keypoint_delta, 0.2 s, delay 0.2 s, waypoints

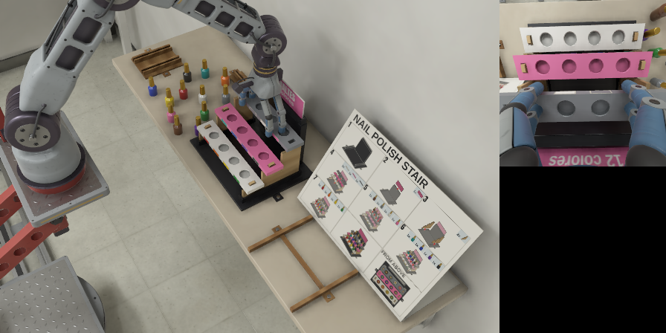R 36 1052 1069, -5 100 -2, -52 0 85, 117, tips 19 -66 147, 18 66 146, -18 74 144, -18 -73 145. Base. Camera 1215, 0 77 64, 100 -1 0

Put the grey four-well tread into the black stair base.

R499504500502500498497499506t500500500i500500500m500450504r500550504 B500500500
